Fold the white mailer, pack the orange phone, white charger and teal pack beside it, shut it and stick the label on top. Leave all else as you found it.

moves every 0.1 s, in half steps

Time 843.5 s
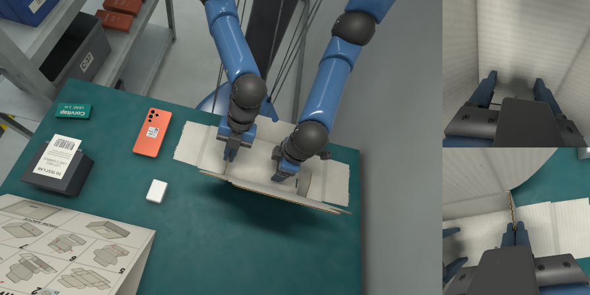C567 R523656308491592463403500525006e509598405 L564668305500600500526500597070e597596375

R506514513471500508500
R504510507483498504500
hold
R500502500500500500500
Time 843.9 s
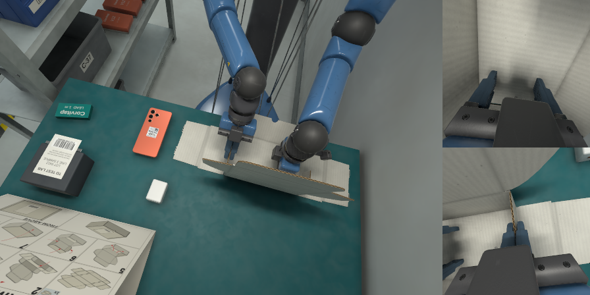C567 R523657309489588453403501525006e508600413 L564668305500600500526500597070e597596375

hold
hold
L503500500500486503500
L500476500497474505500
L497458500495468509500
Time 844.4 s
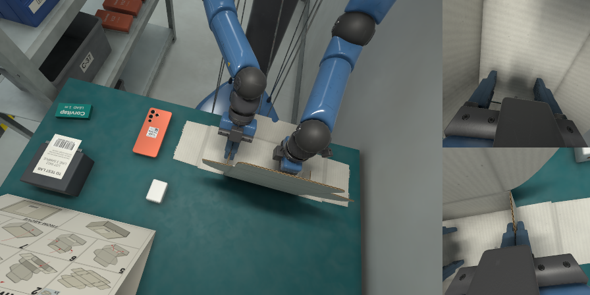C567 R523657309489588453403501525006e508600414 L564666305498600499517501599071e598597377

L499454506493466511500
L502456509493464511500
L500460510493464511500
L499460508493466511500
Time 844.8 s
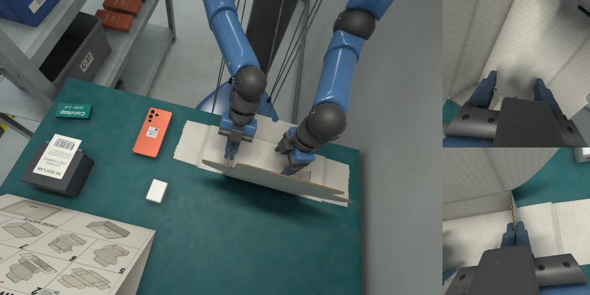C567 R523657309489587453403501525006e508600414 L563656306491599492489507599071e601599384

L500462510495466509500
L503462510495466509500
L503462510493466511500
L510464512494466512500
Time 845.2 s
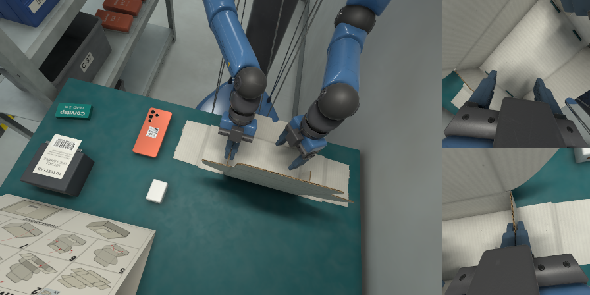C567 R523657309489587453403501525006e508600414 L564647308486598484463510592071e604600390

L517468512496466511503
L524476511495466509500
L530482512493466511500
L537490511493466511500
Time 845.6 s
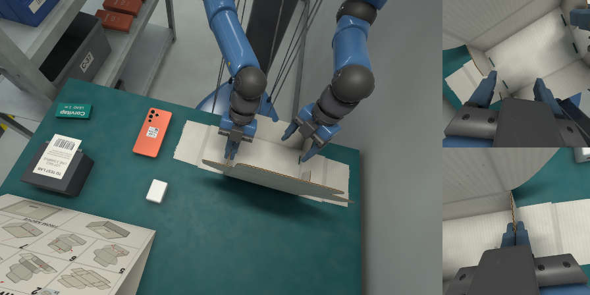C567 R523657309489587453403501525006e508600414 L569642311483596476439509579073e608601398

L539496510495466509500
L540498508495466509500
L539500507493466511500
L538508508493466511500
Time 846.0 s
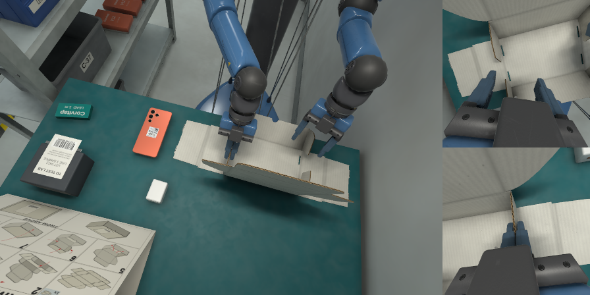C567 R523657309489587453403501525006e508600414 L578641313483593467420507560074e611600408

L535518508493466511500
L527526504493466511500
L520536502495466509500
L513550500495470507500
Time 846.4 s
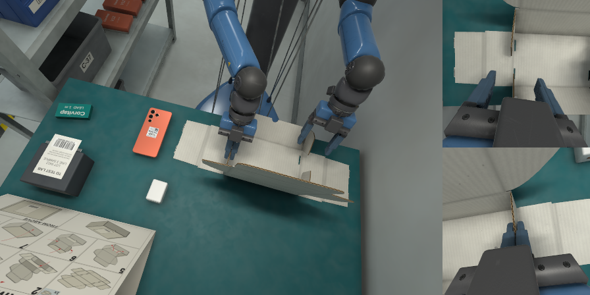C567 R523657309489587453403501525006e508600414 L584647314486590459407502536074e613599416

L504562499495478507503
L500580500498488504500
L500590500498496501500
L500566500
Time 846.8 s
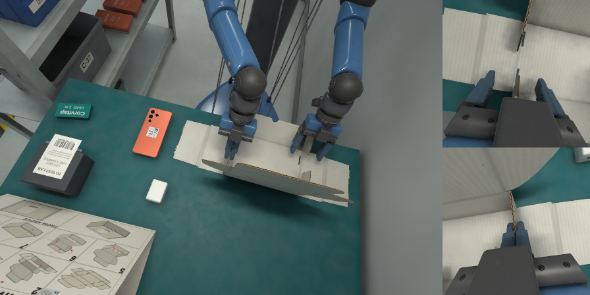C567 R523657309489587453403501525006e508600414 L585664314488589455403499526077e613599416

L500532500
L497516487
L492510471502500499492
L489506458500500500500
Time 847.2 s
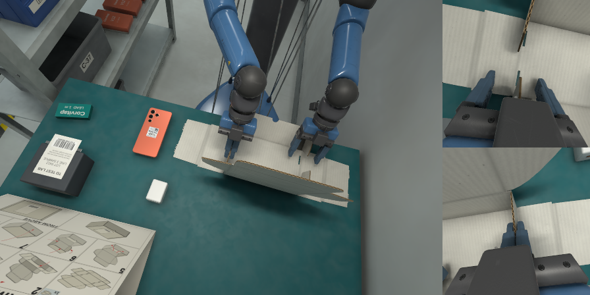C567 R523657310489587453403501525006e508600414 L584665312488589456403500526077e613600413

L489508455498500501483
L490510459
L491514461500500500479
L490518459
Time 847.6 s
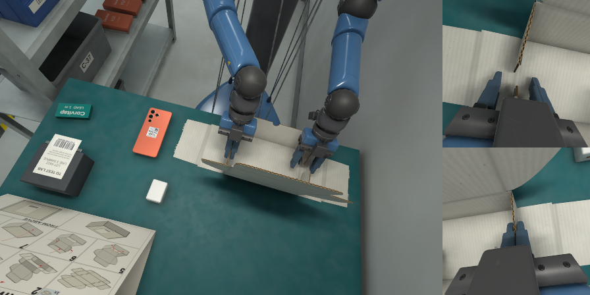C567 R523657310489588453403501525006e508600414 L582664303488589456403499526046e610601404

L491518464
L494514479
hold
L501506502
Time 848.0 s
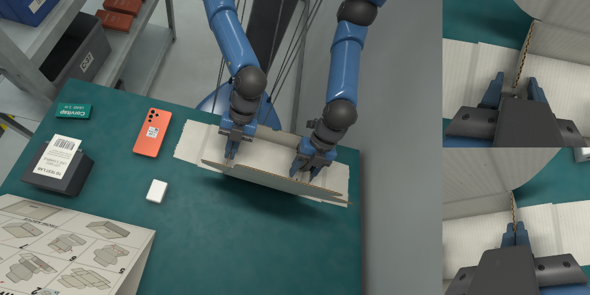C567 R523657310489588453403501525006e507600414 L580666297488589456403499526046e609601399

hold
hold
hold
R501512504485500504500
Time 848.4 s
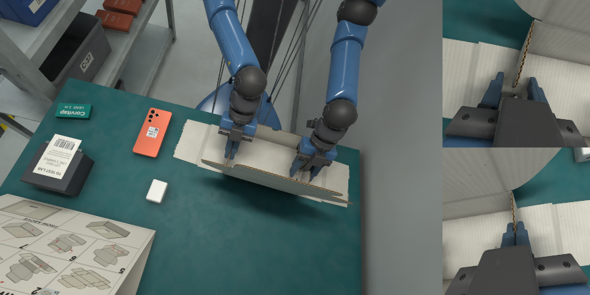C567 R523657310488587451403501525006e508600414 L580666298488589456403499526046e609601399

R502518509474500509500 L501506502497502500460
R502516509481500505500 L501506502497502500460
L501506502498500501460
L500508500498500501500
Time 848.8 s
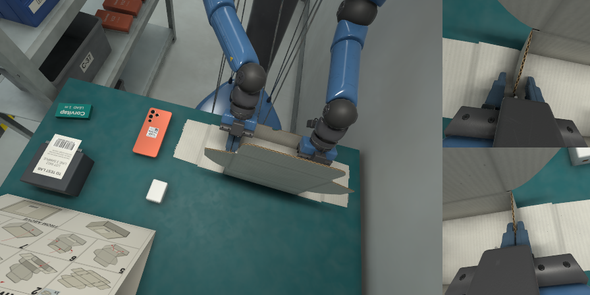C567 R524659311486580442403501525006e506601420 L580666298488589456403499526031e609601399

L500508500497500500462
hold
hold
hold
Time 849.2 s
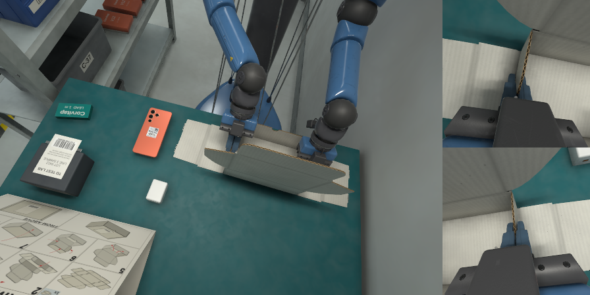C567 R524659311486580442403501525006e506600420 L580666297488589456403500526007e609601399

R499506498501500502510
hold
hold
hold
